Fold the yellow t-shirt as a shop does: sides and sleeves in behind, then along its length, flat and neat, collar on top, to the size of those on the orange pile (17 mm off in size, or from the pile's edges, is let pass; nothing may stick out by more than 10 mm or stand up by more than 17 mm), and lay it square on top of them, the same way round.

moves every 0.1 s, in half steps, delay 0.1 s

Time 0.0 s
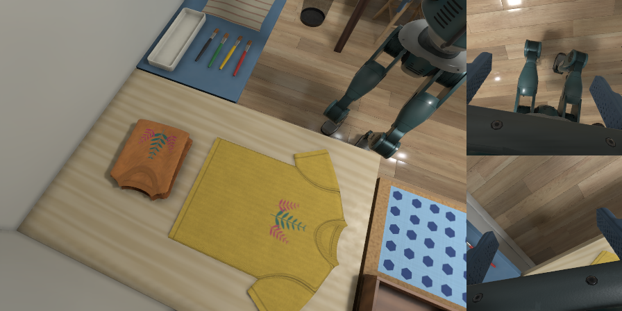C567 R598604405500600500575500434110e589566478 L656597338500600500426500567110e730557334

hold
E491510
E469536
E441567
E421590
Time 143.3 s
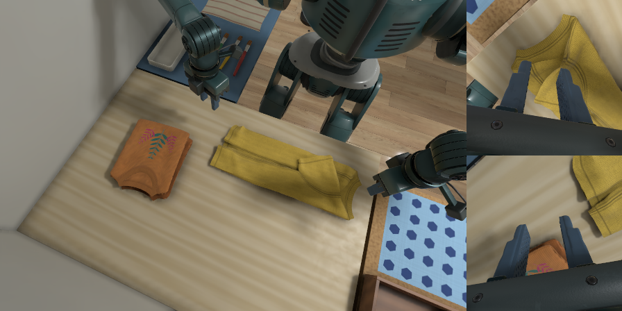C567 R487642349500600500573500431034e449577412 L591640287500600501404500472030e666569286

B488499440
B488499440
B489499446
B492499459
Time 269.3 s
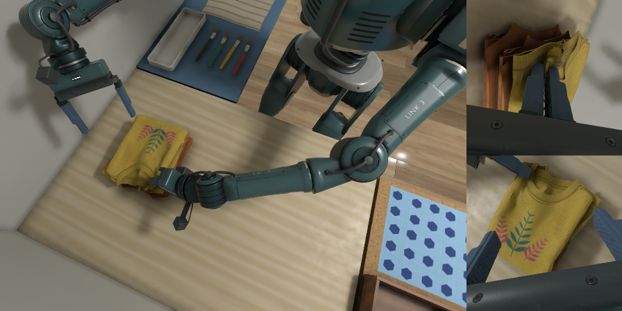C567 R431625319526582449407507464104e454588412 L450656294422557524445418517004e566610294

R494514486499522487503
R493512487497522486500
R492512486497524486500 L501498499
R492514486497524486500
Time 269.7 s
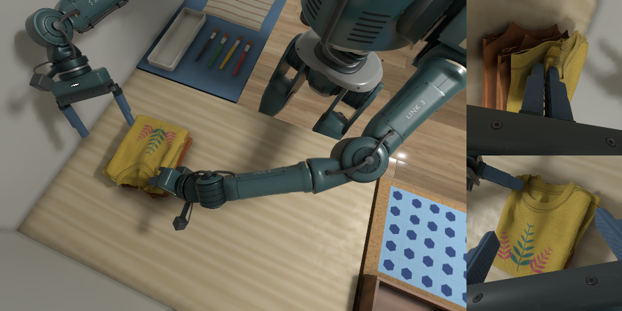C567 R430627317525579444403517480107e455590412 L450656294422557524445418517004e566609294

R493514487499524484500 L500496500
R492516486499524484500 L500498500
R492516486499522487500 L501496499
R492518486499522487500
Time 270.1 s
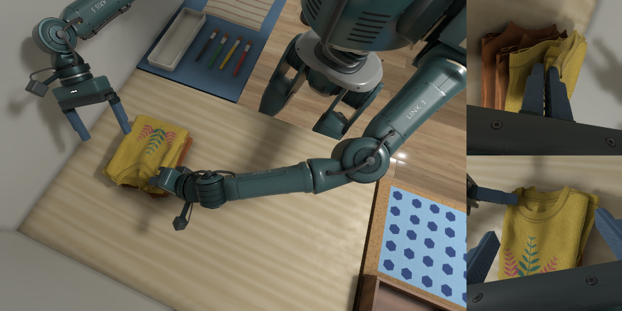C567 R428631314523575439404528498107e455593411 L450655294422557524445418517004e566609293

R490518484497524486500 L500496500
R490520484497524486500 L500496500
R490522484497524486500 L500496500
R489524483499524487500 L501496499
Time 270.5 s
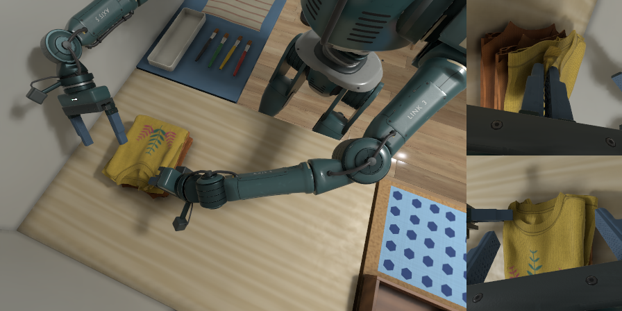C567 R426635310520572434408538513107e456595410 L451654294422557524445418517004e566609293

R489526480499522487500 L503496500
R487532476497520489500 L503494500
R483540474497518489500 L501492499
R483546474496518490500 L501492499
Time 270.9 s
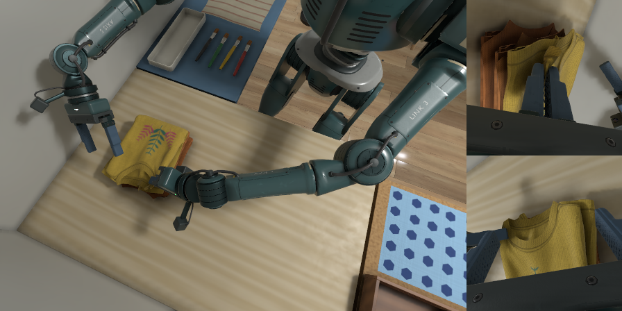C567 R423640306516570430416547527107e457598407 L451654294422558524445418517004e567608292

R486548477496516490500 L503492497
R493544484497510494500 L503494497
R497538492 L501494499
R500528497500502500500
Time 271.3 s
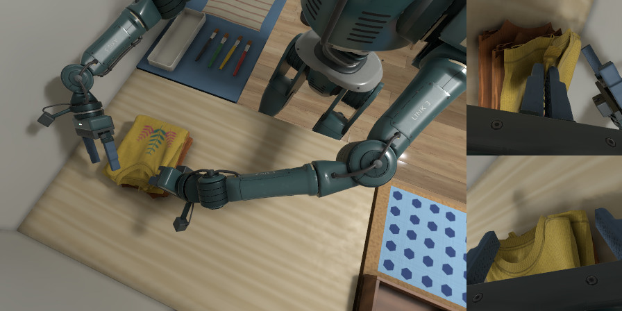C567 R421650301513567427423553535107e460603400 L452652293422557524445418517004e568607291

R500518497 L501498501
R500510500
R500504500
hold
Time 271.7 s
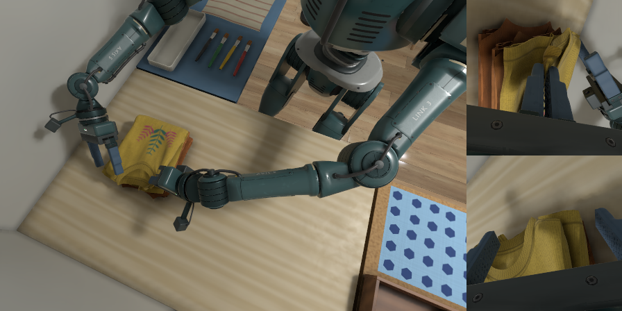C567 R421655301513567427423553535107e461605398 L452651293422557524445418517004e568607291

hold
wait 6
R504502499 L500498500500502500500
R508504497
R513506496
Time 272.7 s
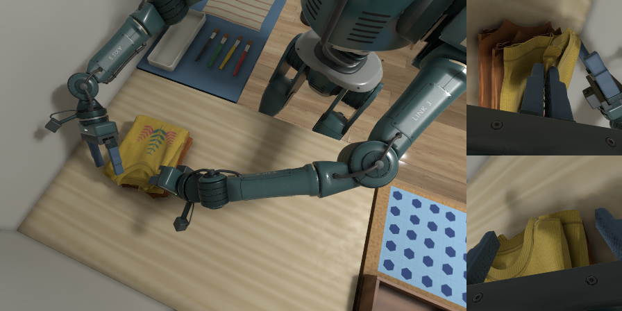C567 R421655301512567427423553535107e461605398 L452651293422557525445418517004e568607291

R514504494 L500500500
R514502494
R514500494
R513500496
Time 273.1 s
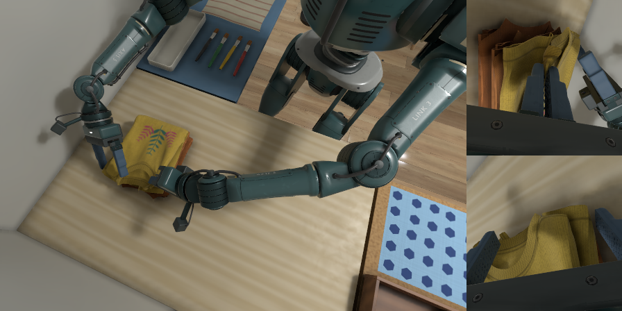C567 R424656300512567427423553535107e461606399 L452651293422557525445418518004e568607291

R510498496 L503500500
R506496497
R504492499 L504500499
R501490499
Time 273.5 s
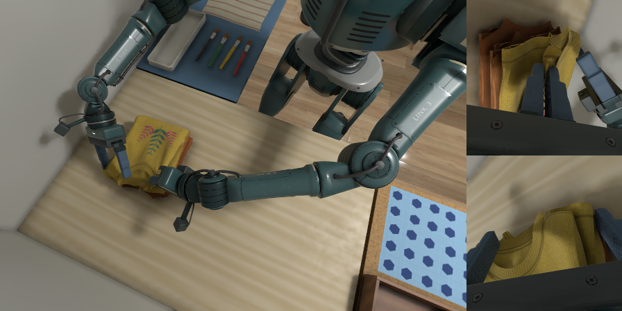C567 R426655299512567427423553535107e461606400 L452651293422557525445418518004e568607290

R501488499 L504500499
R504488499 L506500497
R504488499 L507500499
R504488499 L508500500
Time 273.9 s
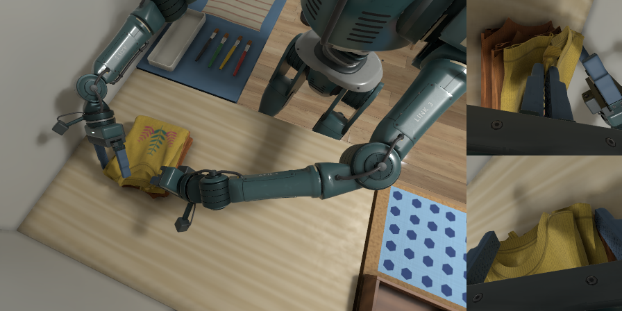C567 R426653299513567427423553535107e460605401 L453651293422558525445418518004e569607290

R508488497 L510500499
R510490496 L510500499
R510492496 L510500499
R510492496 L510500499
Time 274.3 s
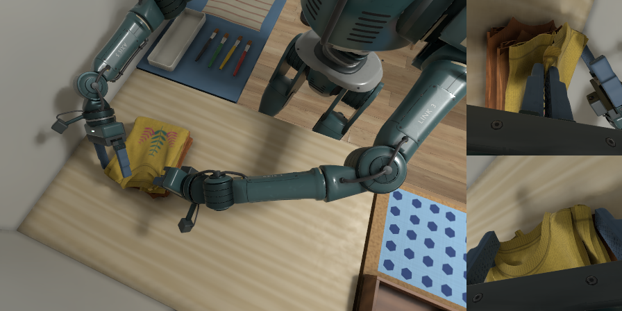C567 R428651298512567427423553535107e460604402 L455651293422557525445418518004e571607288

R510492496 L511500500
R510494496 L511500497
R511496497 L510500499
R511498497 L510500499
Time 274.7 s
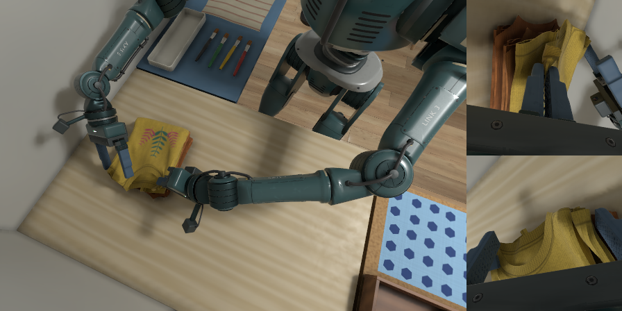C567 R430649297512567427423553535107e459603403 L457651292422557525445418518004e574607286

R510498496 L510500499
R509498494 L508500497
R507500496 L506500500
R504500499
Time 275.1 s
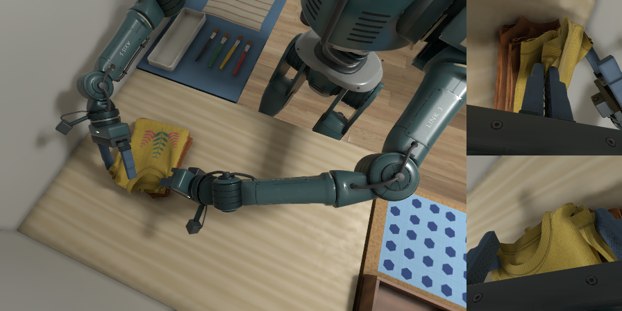C567 R432649296512567427423553535107e459603403 L459651292422557525445418518004e576607285

hold
R500500500
hold
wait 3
R496506501501500507486
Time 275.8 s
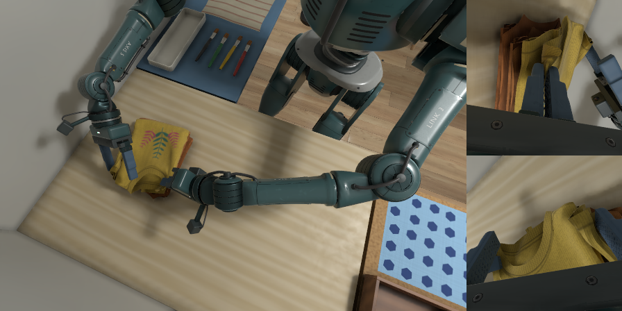C567 R433649296512567427423553535107e459603403 L459651292422557525445418518004e576607284

R492510503504500513471
R487512504506500514500
R486512503507500516467
R486514503508500517500e497484494
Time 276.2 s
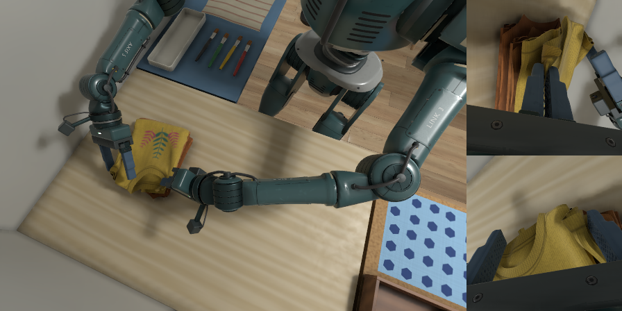C567 R431650296508569428420548536091e459603403 L459651292422557525445418518004e576607284

R487512504508500517471
R486510506508500517500
R486510506508500517478
R486506503507500516500
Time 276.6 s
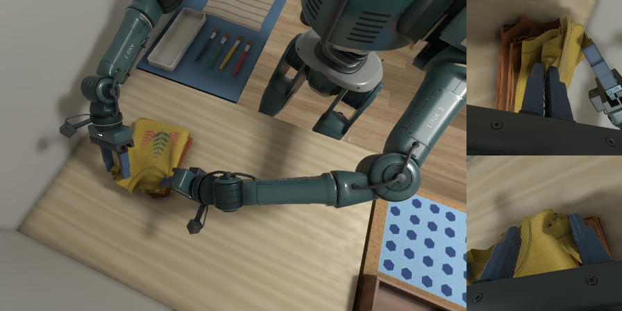C567 R428653297499574433414534539050e458600402 L459651292422557525445418518004e576607284

R489504503504500513486
R490504504504500507500
R491502506503500503489
R493502504
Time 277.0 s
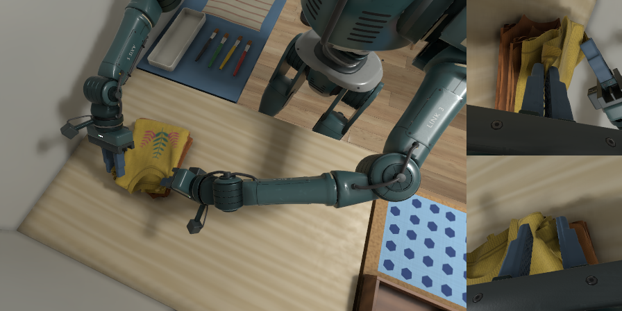C567 R425654298492576436412524540027e458598402 L459651292422557525445418518004e576607284

R493502504500500500491
R494502503
R496502501500500500497
R497502503
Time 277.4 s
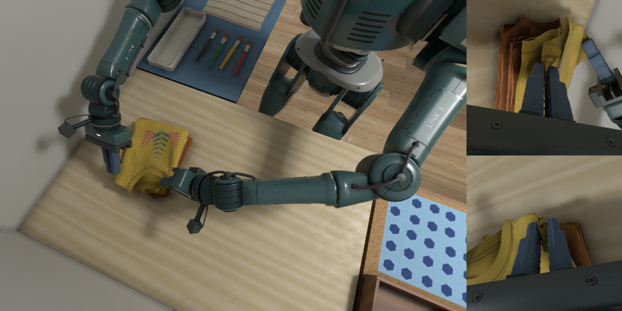C567 R424654299491577436412524540010e458599402 L459651292422557525445418518004e576607284

R497502503
hold
hold
hold
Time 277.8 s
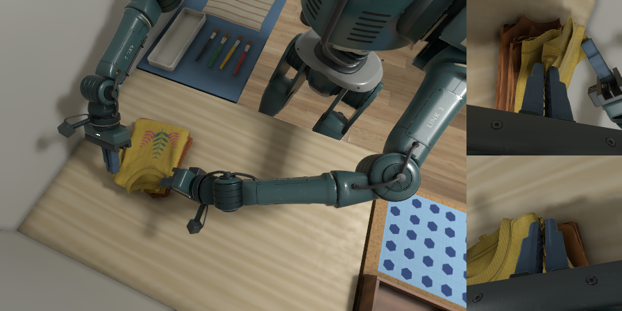C567 R423655299491577436412524540005e458599402 L459651292422557525445418518004e576607284

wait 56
R500498500499500499500
R497494500497500492500
R496490501493500484500
R496484501490500479500
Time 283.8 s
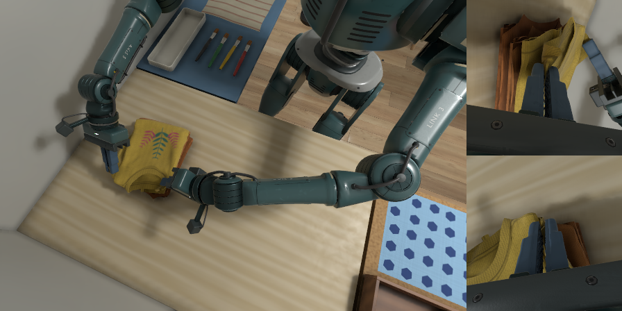C567 R423654299493576435412526540005e458599402 L459651292422557525445418518004e576607284

R493482504489500477500
R493482501487500476500
R496484501489500474500
R497486500489500477500
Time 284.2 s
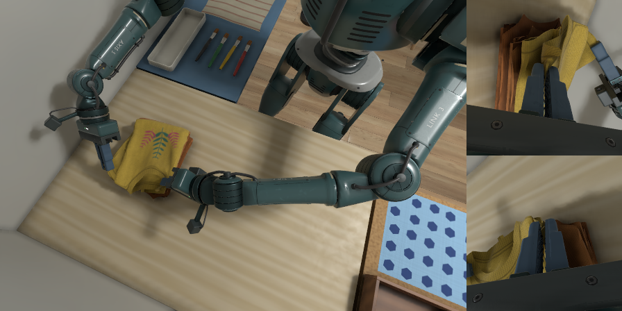C567 R422650300507570429419546537005e459601401 L459651292422557525445418518004e576607284

R500490500492500483500
R500496500496500490500
R500498500
hold
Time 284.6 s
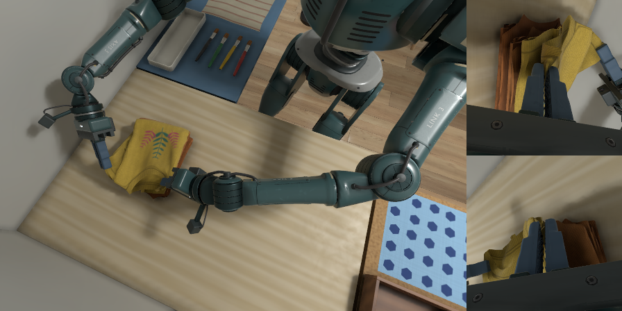C567 R422649300515565425425556534005e460602399 L459651292422557525445418518004e576607284

hold
hold
R501498499499500496500
R506498497499500493500
R510500496496500490500
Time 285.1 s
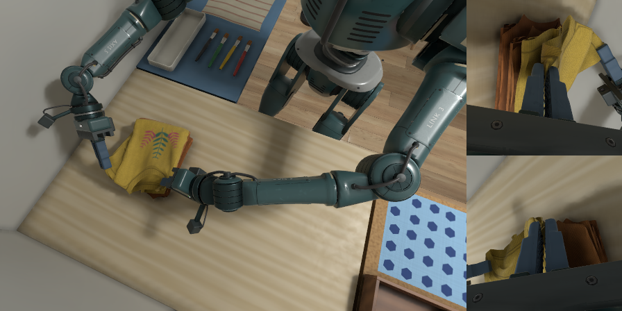C567 R422648300516564425426558534005e460602399 L459651292422557525445418518004e576607284

R513500496494502489500
R514500494494502489500
R514500494494500489500
R516502493494500489500
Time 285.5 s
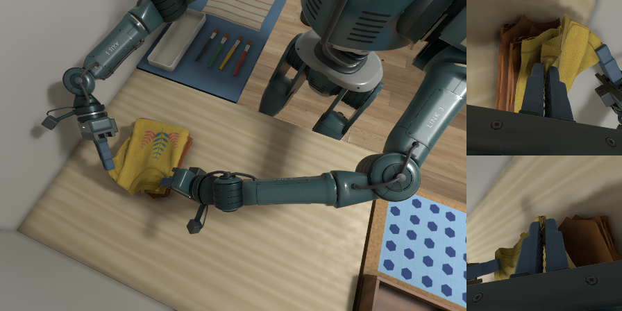C567 R424648299520561423430564532005e461604399 L459651292422557525445418518004e576607284

R516504493496500490500
R516506493497500492500
R513506496
R510508496499500499500
